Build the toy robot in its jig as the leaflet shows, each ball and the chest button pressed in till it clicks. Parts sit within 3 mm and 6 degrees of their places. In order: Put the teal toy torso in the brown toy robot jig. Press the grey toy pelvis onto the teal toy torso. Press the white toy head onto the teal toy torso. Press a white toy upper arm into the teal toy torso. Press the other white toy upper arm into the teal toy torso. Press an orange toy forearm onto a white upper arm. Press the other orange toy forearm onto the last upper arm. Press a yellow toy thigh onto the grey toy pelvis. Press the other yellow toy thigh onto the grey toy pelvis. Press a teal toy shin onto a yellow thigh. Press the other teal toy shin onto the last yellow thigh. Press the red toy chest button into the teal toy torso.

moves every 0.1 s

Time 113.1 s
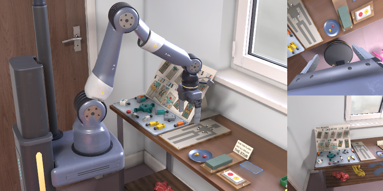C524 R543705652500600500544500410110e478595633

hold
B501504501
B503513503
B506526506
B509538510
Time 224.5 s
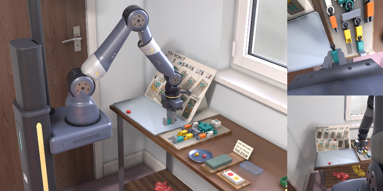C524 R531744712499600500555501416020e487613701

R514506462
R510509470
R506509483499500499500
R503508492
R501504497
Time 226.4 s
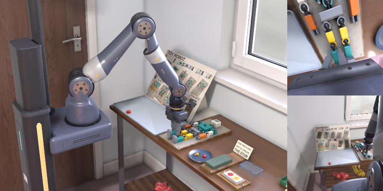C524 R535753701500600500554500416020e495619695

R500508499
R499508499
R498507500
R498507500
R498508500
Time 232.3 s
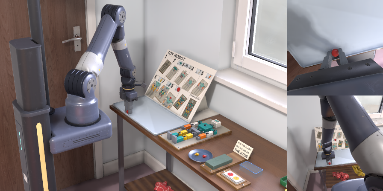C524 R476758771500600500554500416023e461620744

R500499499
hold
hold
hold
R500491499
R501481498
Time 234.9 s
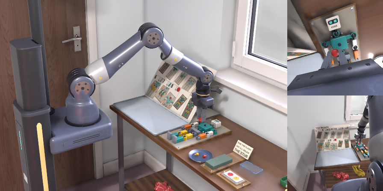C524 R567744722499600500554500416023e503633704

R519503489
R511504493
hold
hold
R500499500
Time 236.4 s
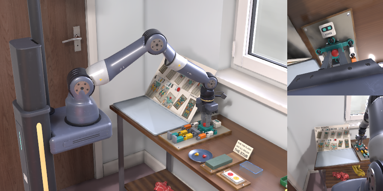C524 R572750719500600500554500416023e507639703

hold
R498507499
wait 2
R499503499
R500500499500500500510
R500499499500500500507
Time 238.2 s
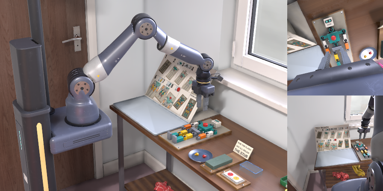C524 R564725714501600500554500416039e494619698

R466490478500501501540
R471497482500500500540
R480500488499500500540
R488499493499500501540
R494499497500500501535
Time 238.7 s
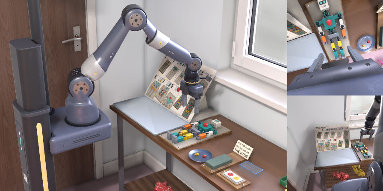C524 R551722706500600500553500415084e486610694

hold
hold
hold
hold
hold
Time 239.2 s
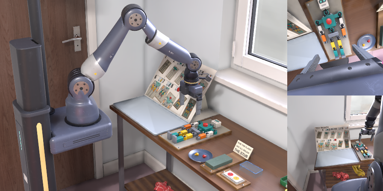C524 R550722706500600500553500415110e486610694

hold
R499500500
hold
hold
hold
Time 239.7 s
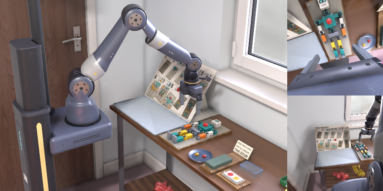C524 R550722706500600500553500415110e486610694

done
